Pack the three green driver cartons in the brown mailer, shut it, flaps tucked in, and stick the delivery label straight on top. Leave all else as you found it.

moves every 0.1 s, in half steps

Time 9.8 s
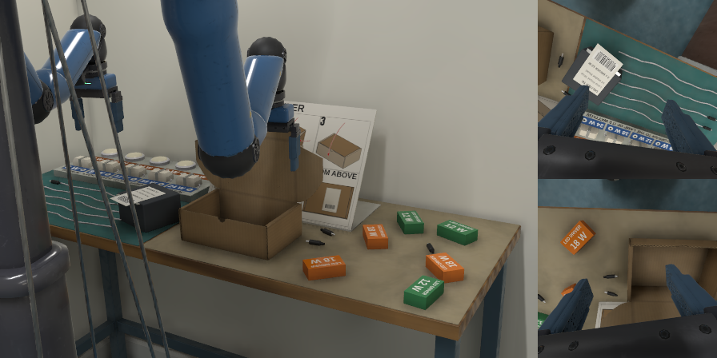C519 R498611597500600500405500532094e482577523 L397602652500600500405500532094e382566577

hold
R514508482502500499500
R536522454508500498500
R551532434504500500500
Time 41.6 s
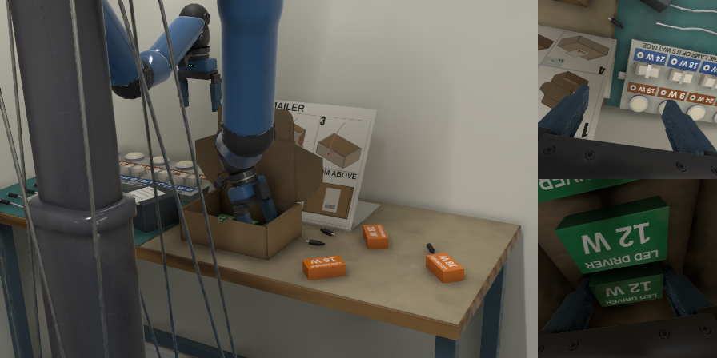C519 R493660618529594482551500586086e489579554 L453602699500600500414500551094e423566629

R500468500
R500440500
R500428500
R502426499
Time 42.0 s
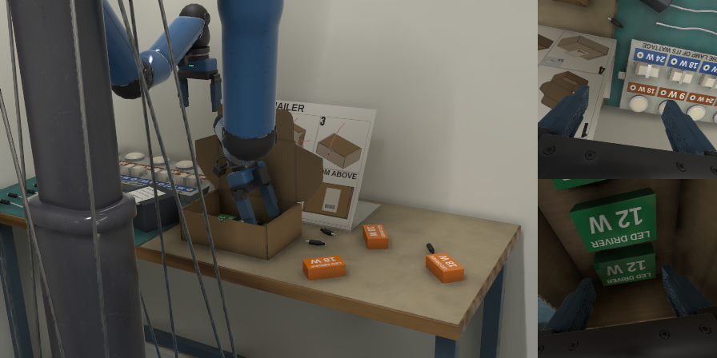C519 R493649619529594483551500586086e490580551 L452602699500600500414500551094e423566629

R502426499
R500432500
R500458500
hold
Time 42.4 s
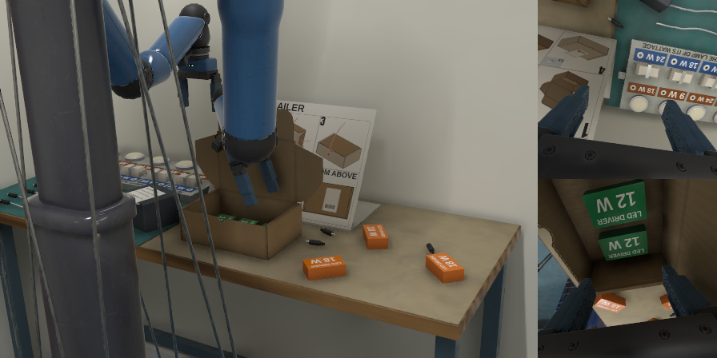C519 R493636619529594483551500586086e490580550 L452602699500600500414500551094e423566629

hold
hold
R534496482505500496500
R569494462512500493500
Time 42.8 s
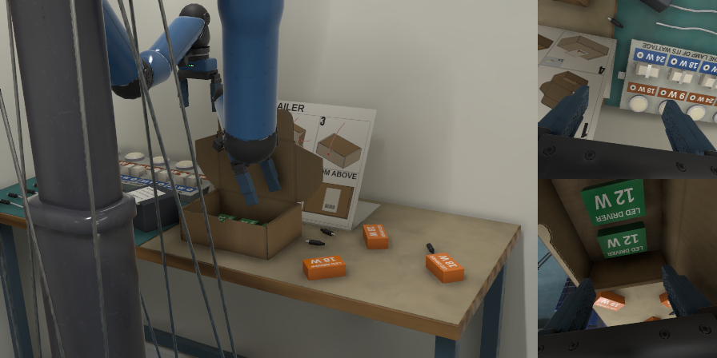C519 R496635617530594484551498586086e491581547 L452602700500600500414500551094e423566629

R578494450514500492500
R575494447514500492500
R577494453515500491500
R581496460513500490500
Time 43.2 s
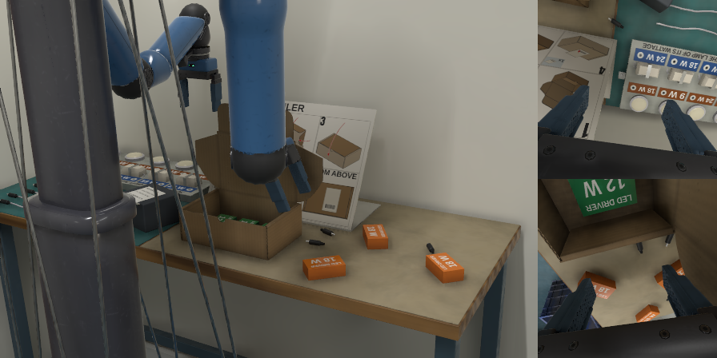C519 R514634606536593494551486585086e494584530 L453602699500600500414500551094e423566629

R584496475513500490500
R588494490513500490500
R591494503513500490500
R585494512512500493500
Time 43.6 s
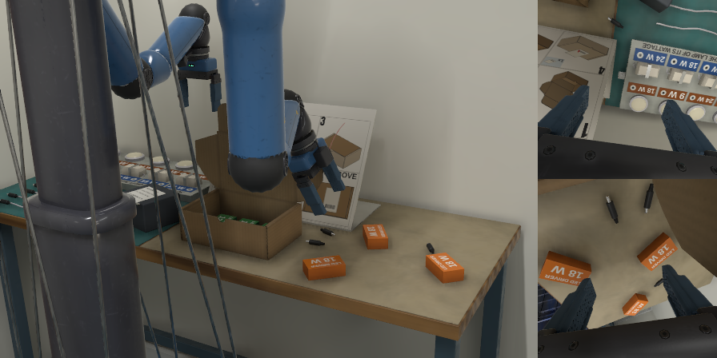C519 R533633603542591503550474583086e494584522 L452602699500600500414500551094e423566629

R553496510506500495500
R518498504
hold
R498500501
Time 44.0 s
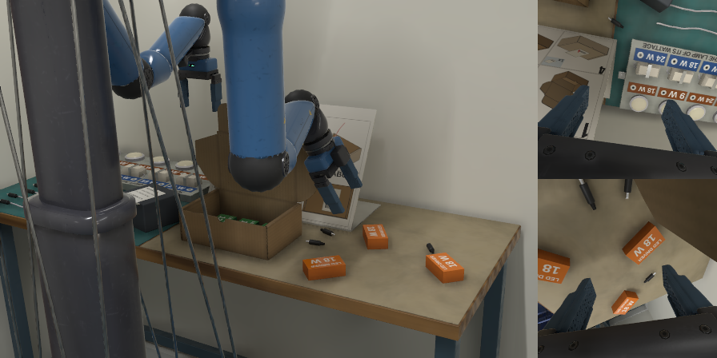C519 R540633604543590506549471582086e494584523 L453602699500600500414500551094e423566629

B499500500
B491500500
B477500500
B463500501
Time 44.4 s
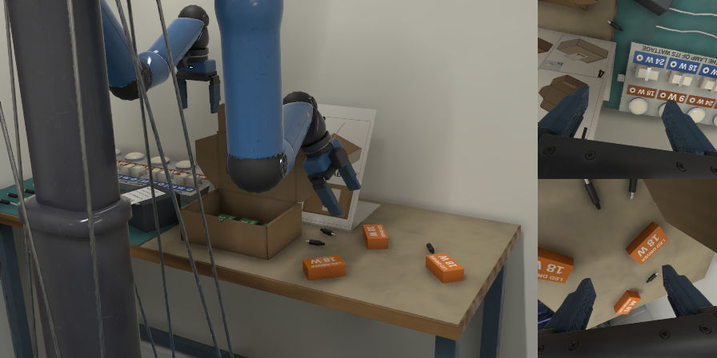C519 R538634601543590505549472582086e492584519 L451603697500600499414500551094e420566625

B453500501
B447500501
B448501501
B455501501
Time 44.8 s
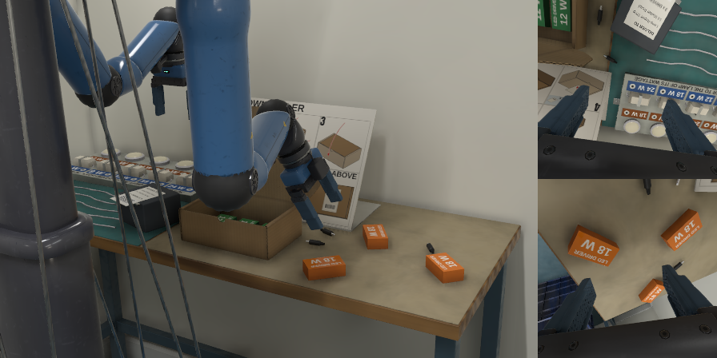C519 R525632581544590506549471582086e480584501 L438602676500600500414500551094e408566606

B468500500
B484500500
hold
hold
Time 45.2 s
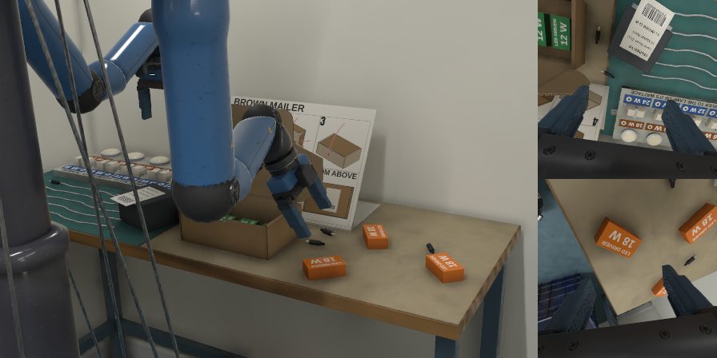C519 R521632573544590506548471582086e475584493 L433602668500600500414500551094e404566598

hold
hold
hold
hold
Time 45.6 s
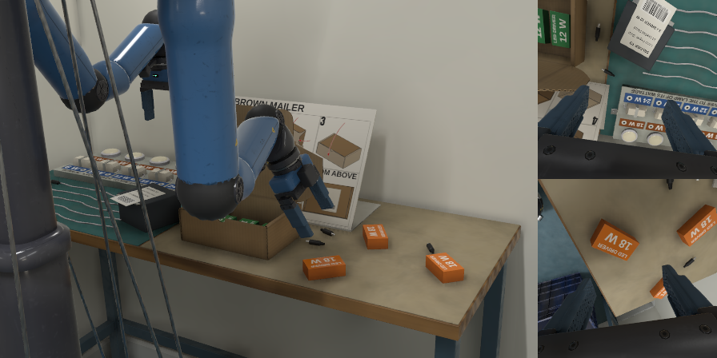C519 R521633574544590506549471582086e476584493 L434602670500600500414500551094e404566599

hold
hold
hold
R501500504500496500460 L504502502500504500460
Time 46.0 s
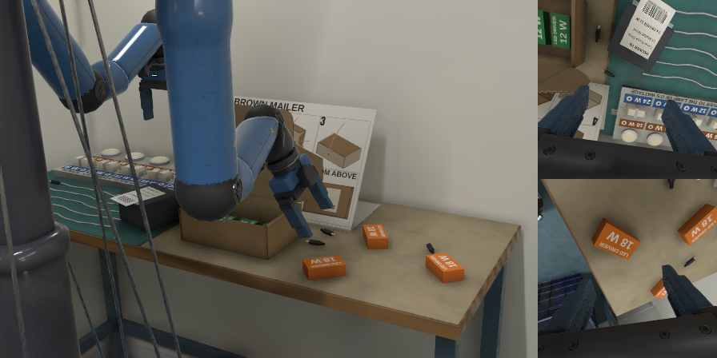C519 R521633574544590506549471582086e476584493 L434602669500600500414500551094e404566599

R505492514496474498460 L510502497505524496460
R508486524495450496460 L521502494508546494460
R509486531494440495500 L527504492510558493500
R511486534494438495500 L531506494508558491460
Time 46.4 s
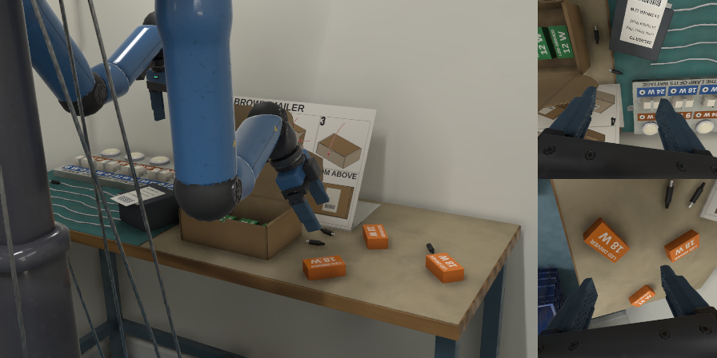C519 R523631579542589516520474594075e476584493 L438603669505600504433500574070e404568596

R511486537495438494465 L529508495506558491470
R510488536494438492500 L529506495506558491500
R508488534496438491500 L530506492504558489500
R508484534498438491500 L530506492503558488500
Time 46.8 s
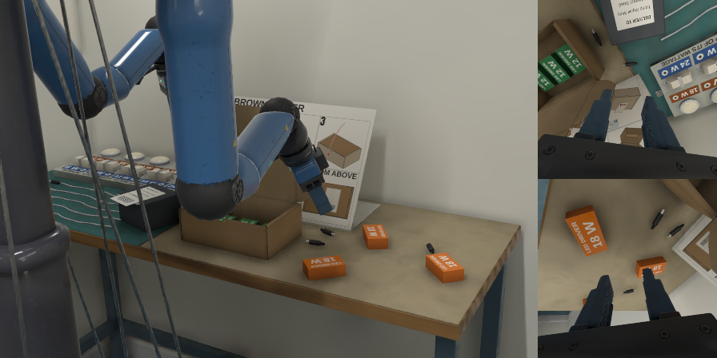C519 R525628587536588531473478594040e476584494 L444605667514599504472500596040e404569595

R507484532498438491500 L528504491501558489500
R507486532498438491500 L528504491500558487500
R507488532498438491500 L530506490500558487500
R507486532501440492500 L528506491499558488500
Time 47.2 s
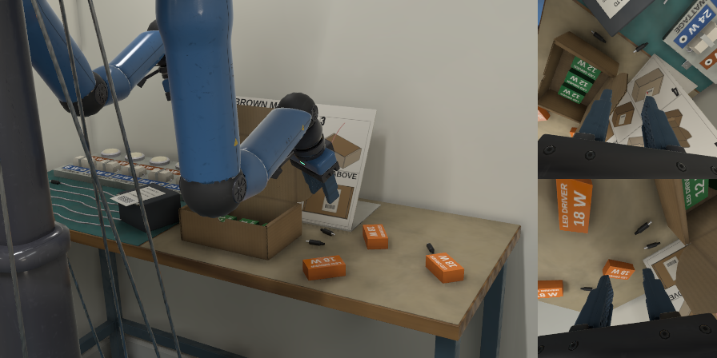C519 R527625594524587544432483571040e478584497 L451606665523597496516500599040e405567597

R507486532503440490500 L528506491496558488500
R506486531504438492500 L526504491496554488500
R505486529504438492500 L514502492498532494500
R506486531504438492500 L505500496499510498500
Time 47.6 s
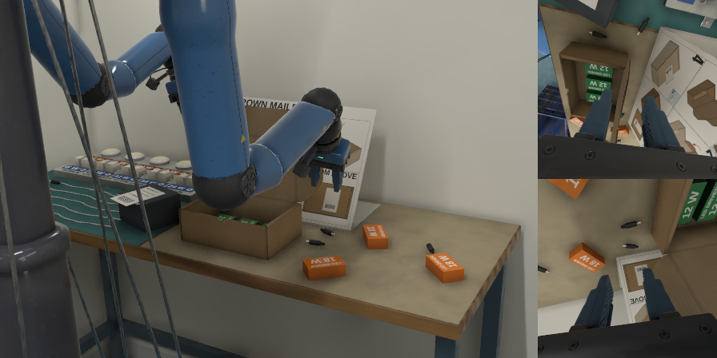C519 R528622601506584553406487532040e482583503 L456607663527595484550500586040e407564601

R505486529505438494500
R505486529507438492500
R503486528508438494500
R503486528508438497500
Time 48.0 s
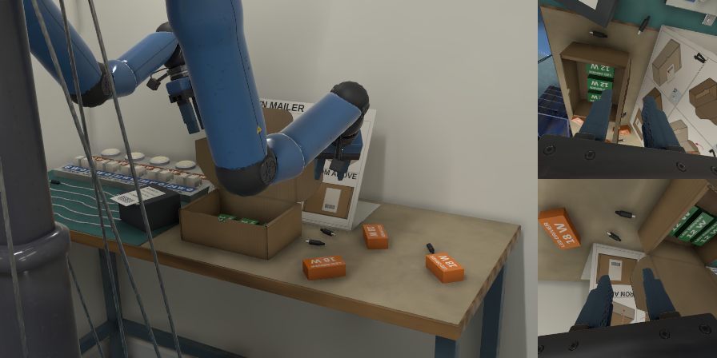C519 R529619608484582555402491484040e490581513 L456607663527595484551500586040e407564601

R505484526508438497500
R505484526509438496500
R504486525509438498500
R503486523509438498500
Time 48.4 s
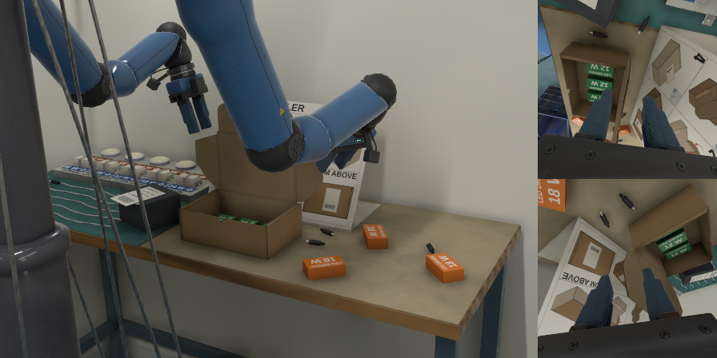C519 R530616614461579547420496440040e502574525 L456607663527595484551500586040e407564601

R505484524510438500500
R506486521508444501500
R504490512506466501500
hold
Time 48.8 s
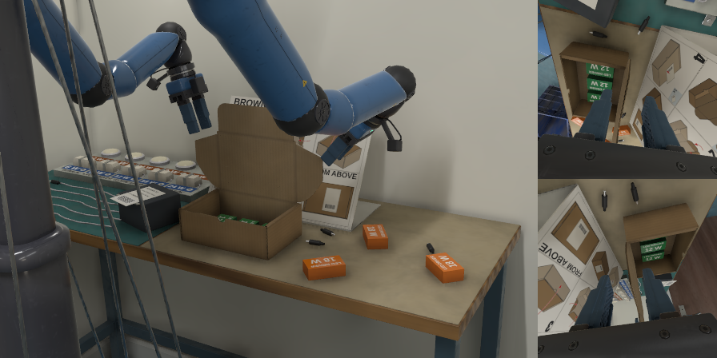C519 R532613618445576533448500414040e512564537 L456607663526595484551501586040e407564601

R499498498500498500500 L499498498
hold
hold
hold
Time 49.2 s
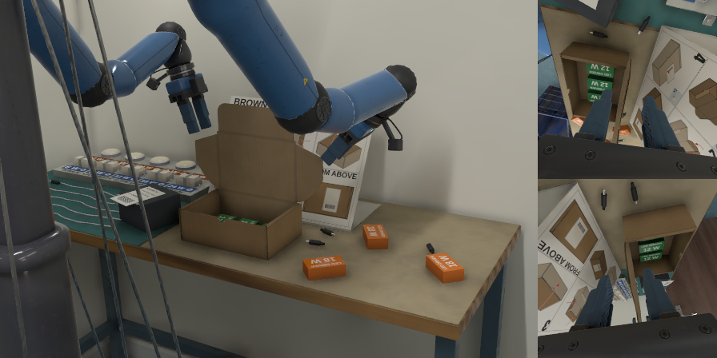C519 R531613618444576533449500414040e513564538 L456607663527595484551500586040e407564601

hold
R486520505499500498500 L505512496
R471536512 L507526492
R467540516 L507530492
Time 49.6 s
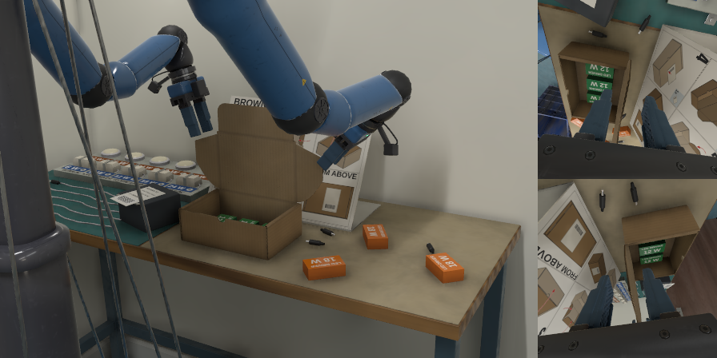C519 R529617619445577532449500414040e511564538 L457610662526595484551500586040e407564600

R471540515500502500500 L507528492
R471540515 L508528494503500500500
R474536515 L506526495
R484520509 L506516498
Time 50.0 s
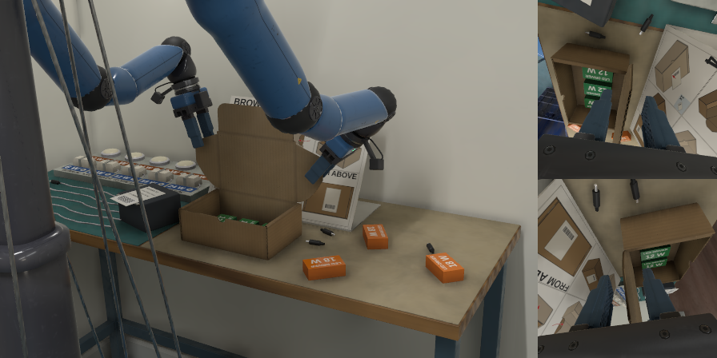C519 R522626623445577533449499414040e509564540 L458616661526595485551500586040e408565599

hold
hold
L499498498
hold
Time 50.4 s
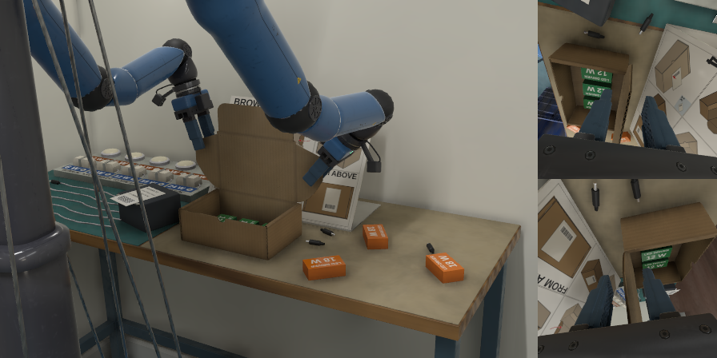C519 R522627623445577533449500414040e509564540 L459617661526595485551500586040e408565598

hold
hold
L499498498
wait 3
R499500498500500500460 L500500500500500500460
hold
R500500500
hold
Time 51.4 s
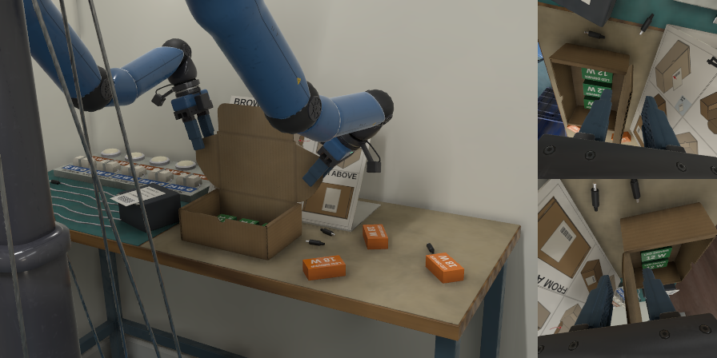C519 R522627623445577533449500414037e509564540 L458617661526595485551500586040e408565598

hold
hold
hold
hold
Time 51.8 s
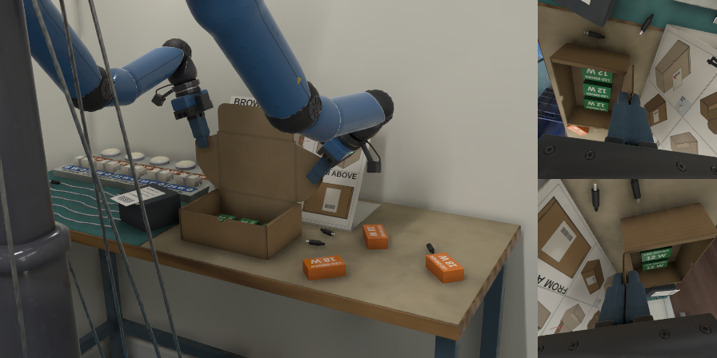C519 R522627623445577533449500414006e509564540 L458617661526595485551500586002e408565598

R498500497500510500500 L498498497500490500500
R493500490500530500500 L494498489500470500500
R486500485500546500500 L495498484500454500500
R485500484500550500500 L495498481500450500500
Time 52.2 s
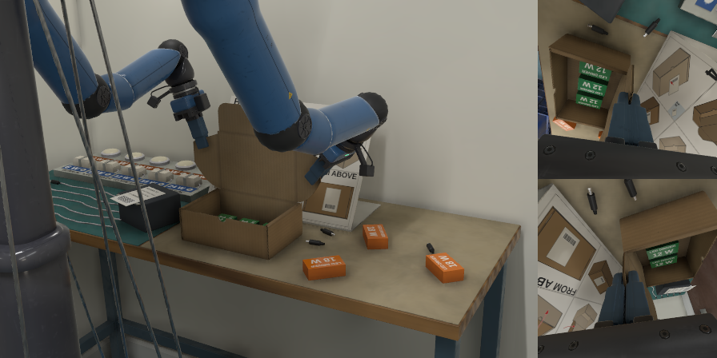C519 R521627622453577543432500426006e502572531 L458617659529595490533500595002e405569594

R483500485500548500500 L495498481500452500500
R483500488499550498500 L498500481500452497500
R483502491499550498500 L499502483500450497500
R481502492500550500500 L502500483502450499500
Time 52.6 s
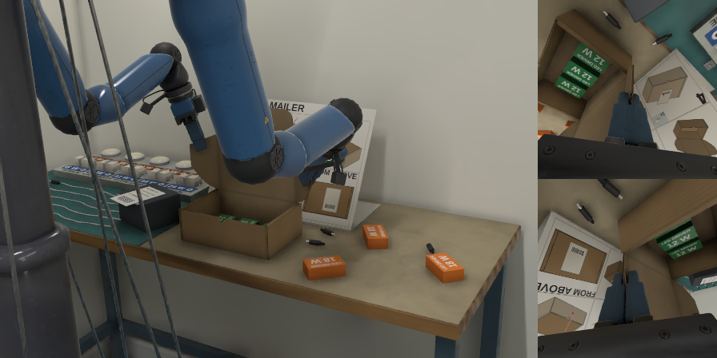C519 R517627619472577558410501456006e491580517 L457617655531595502496500600002e402575585

R480502493502548499500 L504500482502450499500
R480502493502548499500 L504500479502452496500
R478502494503548498500 L504500479504452495500
R479502496504548499500 L506502478504452495500
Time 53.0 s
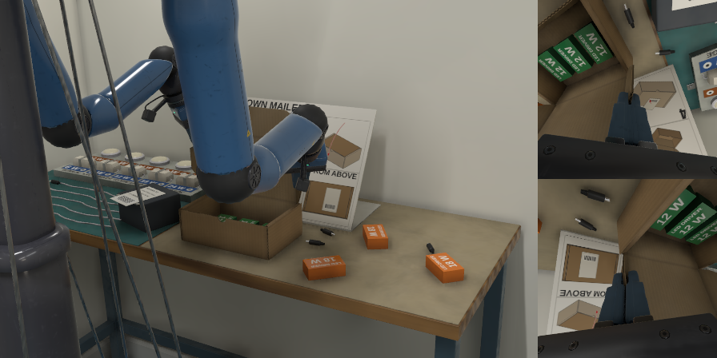C519 R513627618497575566400502493006e482583506 L457617651529594515459498591002e399578576

R479504496506546498500 L507502480505454494500
R480504497508544497500 L505504481507458492500
R480506497510540497500 L505504481508460491500
R480506497510536497500 L505504481510462490500
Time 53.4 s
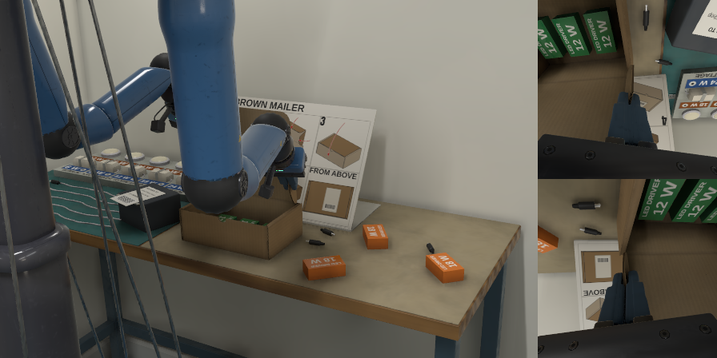C519 R509628617521570568404503527006e477584500 L459618647526592529430497572002e396581567

R482506496512534496500 L503506480510466487500
R482508496515530496500 L503508480512470486500
R485512497518526494500 L500512480515474486500
R485514494521520491500 L497514477518480484500
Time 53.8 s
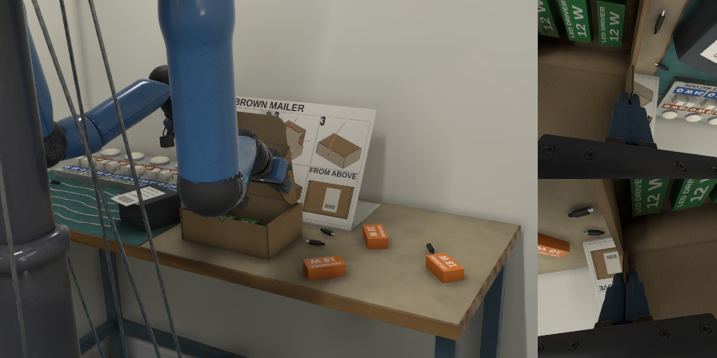C519 R506629617538562569412501548006e476584497 L459619643526587542416499554002e391583558

R488514491524514489500 L495516476522488483500
R491516489525508486500 L491518479523494485500
R491516489523502485500 L490520480525500486500
R494518489521498484500 L488522481523502487500
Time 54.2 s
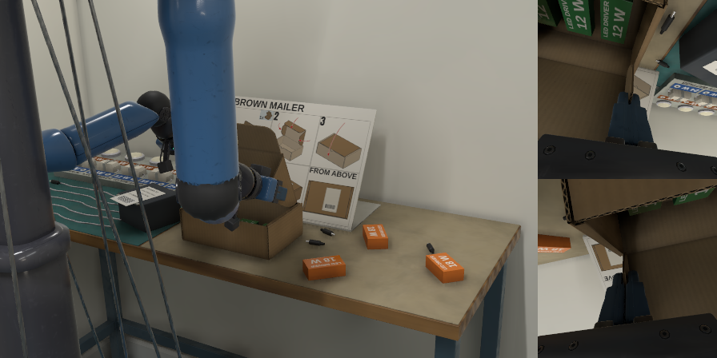C519 R504633614550542576417498555006e476584494 L457623638533573560412502547002e381584547

R496518491519496485500 L489522483523504490500
R497516492516494485500 L490520487524506492500
R498512494513496487500 L493516490518506494500
R499506498
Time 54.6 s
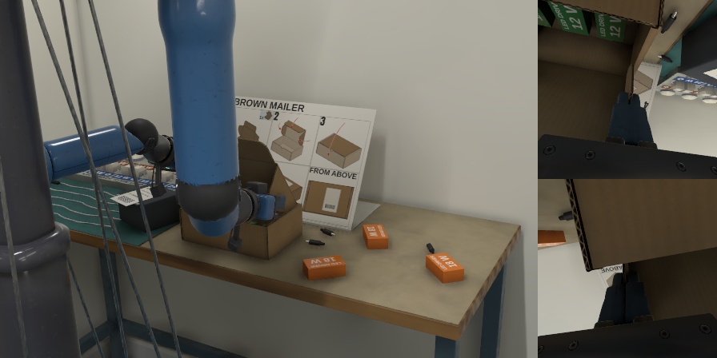C519 R503636613550526583415499552006e476584493 L455627636541560569414501550002e374583540

hold
hold
L502502499500500500540
L502502499500500500540
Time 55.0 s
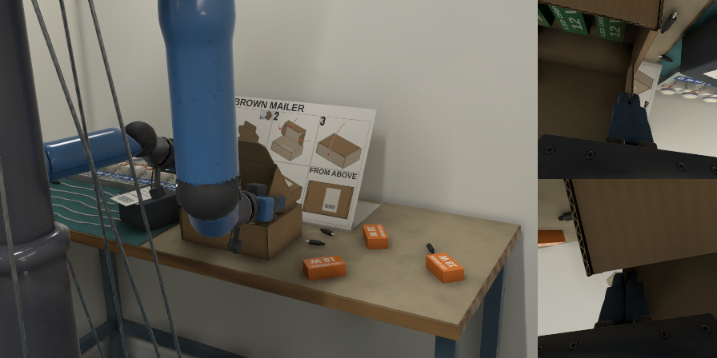C519 R503636613550525583415499552006e476584493 L455628636541559569413501550002e374583540

L502500499501502502540
L500500500501502502540
L500502500500500500540
L500502500500500500540
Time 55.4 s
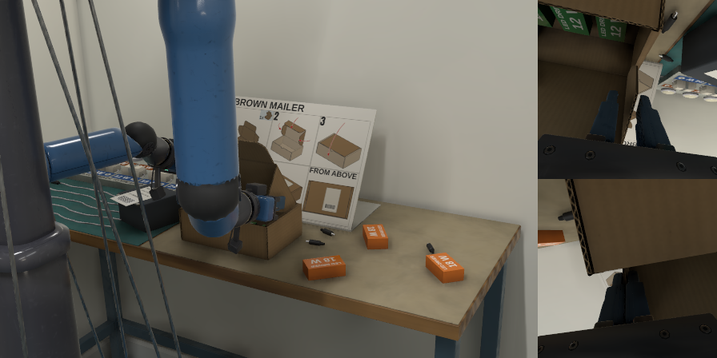C519 R503636613550525583415500552006e476584493 L455628635541559569414501550033e374583540

L500500500500500500533
hold
hold
hold
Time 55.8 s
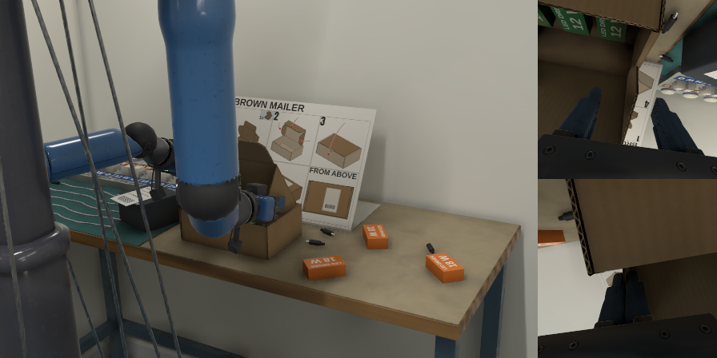C519 R503636613550525583415500552006e476584493 L455628635541559569414501550066e374583540

hold
hold
L490488487500502503500
L475464464
L466454463502508506500
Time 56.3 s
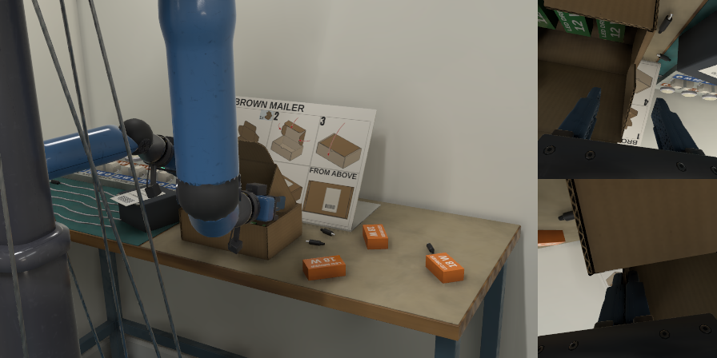C519 R503636613550525583415500552006e476584493 L452624632541560569414500551066e370582537

L465460487503516513500
L466464508503522520500
L467466516503526523500
L465466517504530525500
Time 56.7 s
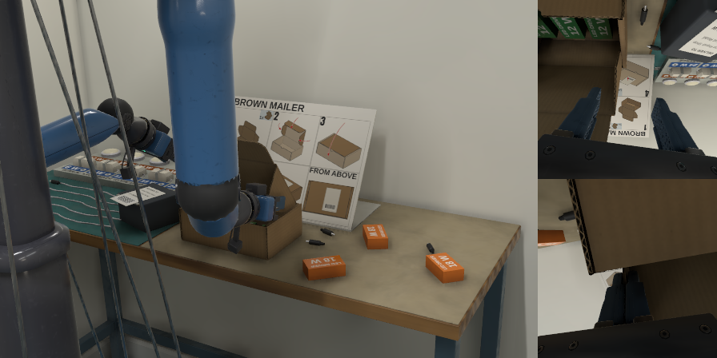C519 R503636613550526583415500552006e476584493 L445616631543564564424488564066e369581532

L463462518503532528500
L467456520504536532500
L479448521505540536500
L500444520506542538500
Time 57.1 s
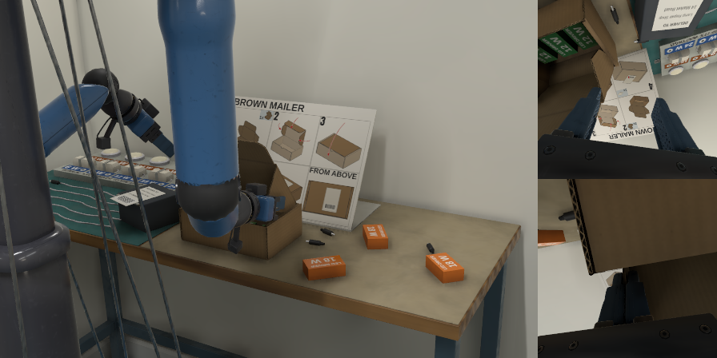C519 R503636613550525583415500552006e476584493 L438606635543572554449470581066e376583535

L525440519505544539500
L541440517505544539500
L548440514505544539500
L558448503504544538500
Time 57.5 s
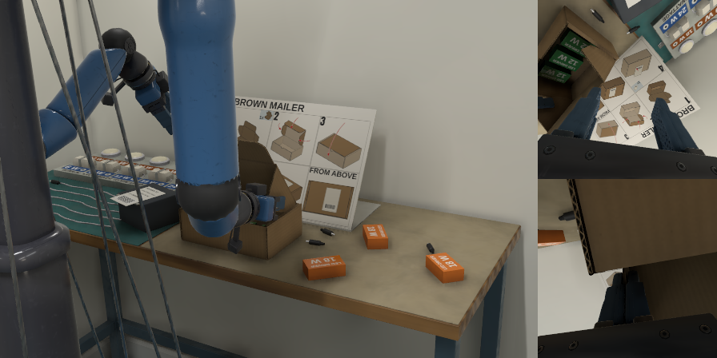C519 R503636613550525583415500552006e476584493 L444594638538581545484458589066e386584554

L576460487504540535500
L588476473503534530500
L591492461504528525500
L590500456503524520500
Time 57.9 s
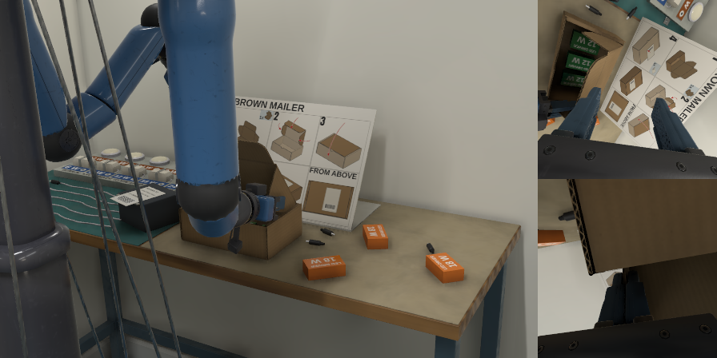C519 R503636613550525583415500552006e476584493 L463587633528588538524455586066e400581565

L590502456502524519500
L585510463501522517500
L577526472499518516500
L555542486495512514500
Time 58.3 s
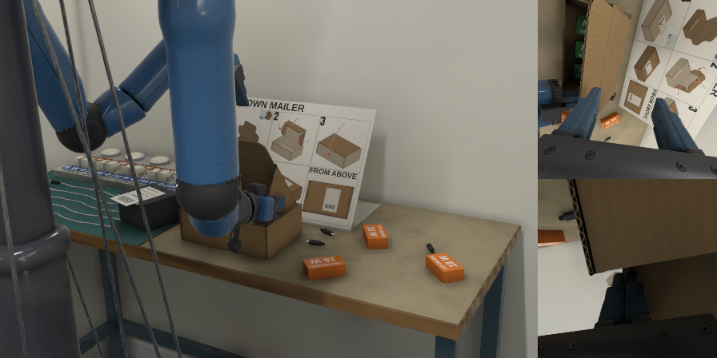C519 R503636613550525583415500552006e476584493 L482590625521591535544460580066e412577567

L526556498492506509500
L502560496488502507500
L485552481483500508500
L482546473482500509500
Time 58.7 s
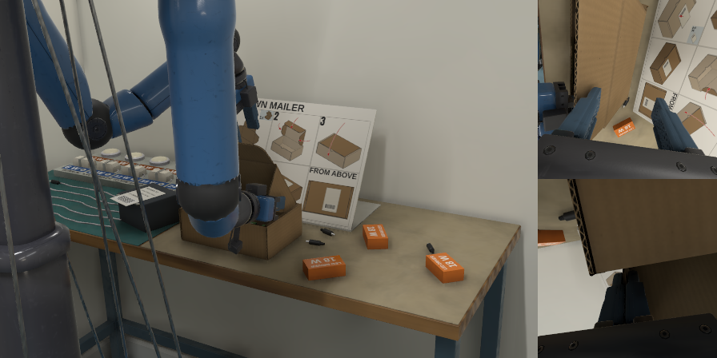C519 R503636613550525583415500552006e476584493 L484602622515595526549470582065e413577568

L485554477480500510500
R501498502498500501500 L489560486480500513500
L496560495480500513500
L501558504481500512500
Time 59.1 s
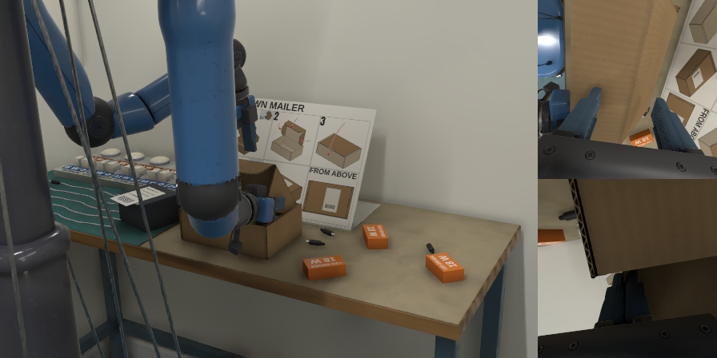C519 R503636612550524583414500552006e476584493 L483613619506599511551487585066e415576570

L504556512483500511500
R500498503 L504546512488500507500
R500498503 L503530508
hold
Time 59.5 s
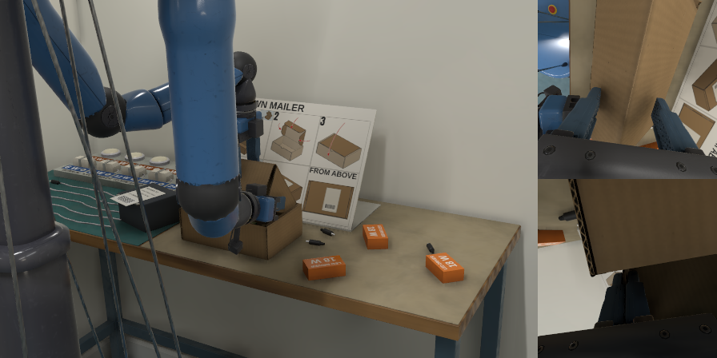C519 R503636613550525583415500552006e476584494 L484622621500600501551499586066e419573574

hold
hold
L501502504506500498472
L503504508511500494500
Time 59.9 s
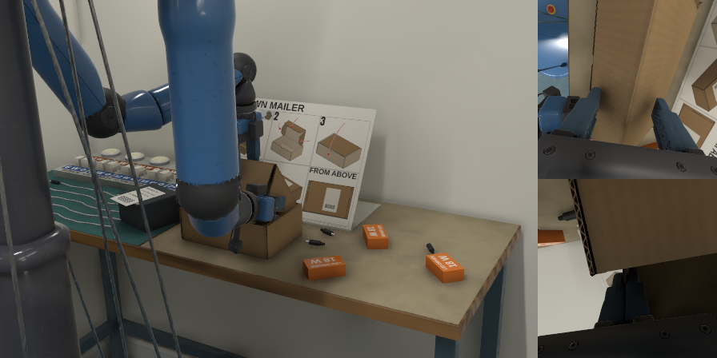C519 R503636613550525583415500552006e476584494 L483622621501600502551498586066e418573574

L503506508512500493500
L503506508512500493500
L504504509511498491500
L504506505510498493500
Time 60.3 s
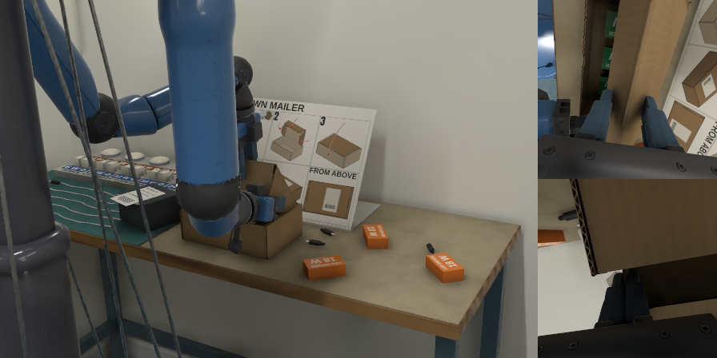C519 R503636613550525583415500552006e476584494 L484623623506599511551488585039e415575571

L502504503508500497500
hold
hold
R499500498500500500514
hold
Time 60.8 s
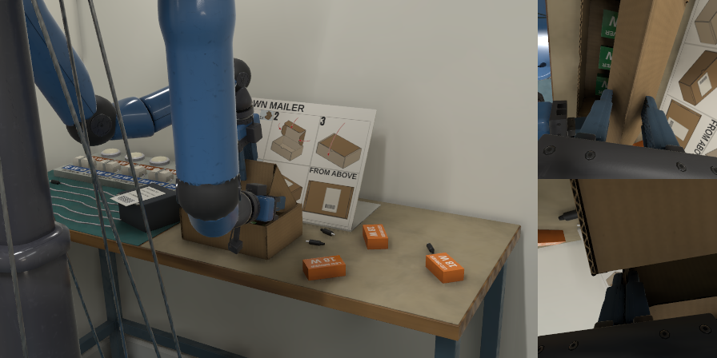C519 R503636613551525583415500552006e476584494 L484623623507599513551485585039e415576570

hold
hold
hold
hold
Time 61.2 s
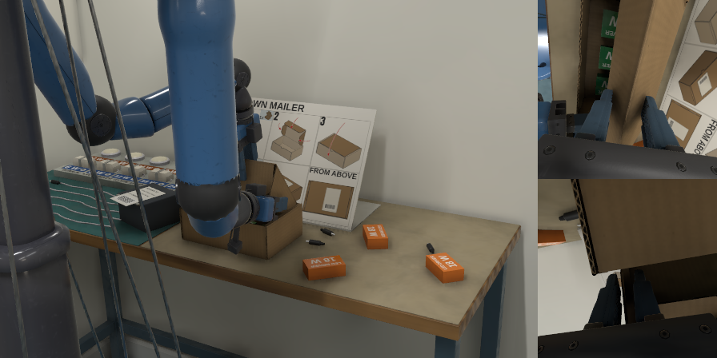C519 R503636613550525583415500552020e476584493 L484623623507599513551485585039e415576570

R488494481
R467482444
R469476420494494499500
R495478418488486497500
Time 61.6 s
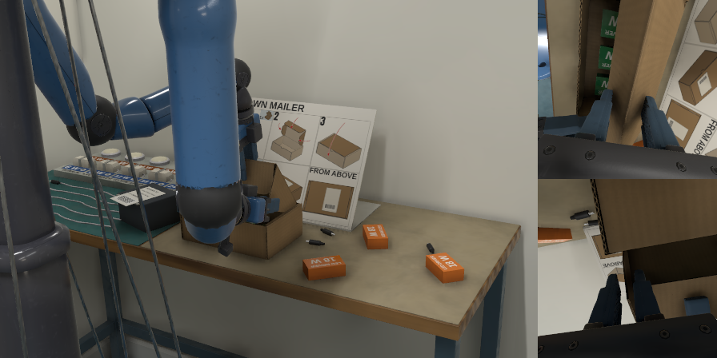C519 R498633602549527583414501551020e477583482 L485623623508599513551485585039e415576571

R516484429484482495500 L499504498503500498500
R525488448481484495500 L496508495508500494500
R523492467484486495500 L493516490517498489500
R515494481488488497500 L491526484526498485500
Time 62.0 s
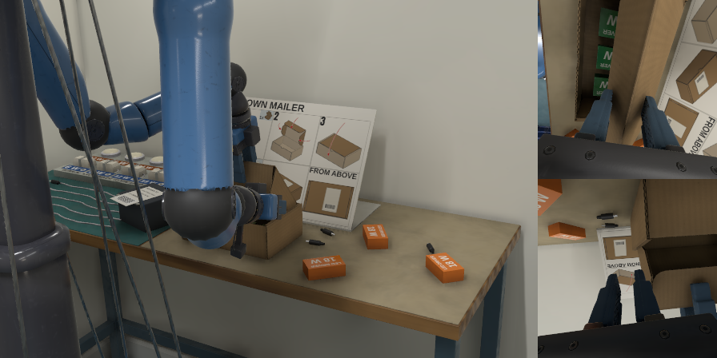C519 R502631590540537584408510539020e474580466 L484624622512597520550477583039e410578567

R510496490489488496500 L489532483529500482500
R508496497490490497500 L489532483531500481500
R507498500490492497500 L491534484531500481500
R507500500490492497500 L492534486531500481500
